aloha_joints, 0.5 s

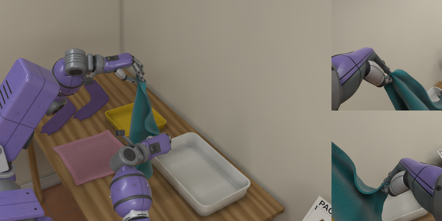R joints 98 40 -61 118 20 -64 119, 616 -29 1145, 54 70 -47, 84 -47 27, 0, tips 17 40 125, 22 51 126, 8 49 125, -12 47 122. L joints 115 28 -36 106 40 -87 36, 594 81 1326, 62 -17 -76, -74 20 -64, 1, tips 15 -38 124, 22 -54 126, 1 -53 127, -12 -48 122. Torso joints 409. Base. Camera -17 -947 2022, 48 67 -57, 83 -55 5
[2.005, 0.481, -0.631, 1.849, 0.694, -1.527, 0.631, 0.01, 0.015, -0.038, 0.124, 0.022, -0.054, 0.126, 0.001, -0.053, 0.127, -0.012, -0.048, 0.122, 1.713, 0.703, -1.069, 2.057, 0.340, -1.122, 2.073, 0.00, 0.017, 0.040, 0.125, 0.022, 0.051, 0.126, 0.008, 0.049, 0.125, -0.012, 0.047, 0.122, 0.409, 0.000, 0.000, 0.000]

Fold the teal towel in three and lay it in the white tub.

[1.996, 0.508, -0.611, 1.874, 0.715, -1.536, 0.625, 0.00, 0.020, -0.077, 0.102, 0.018, -0.028, 0.114, 0.005, -0.039, 0.119, -0.012, -0.047, 0.122, 1.945, 0.827, -1.084, 2.071, 0.608, -1.129, 1.678, 0.00, 0.020, 0.079, 0.102, 0.018, 0.026, 0.113, 0.005, 0.038, 0.119, -0.012, 0.047, 0.122, 0.409, 0.000, 0.000, 0.000]
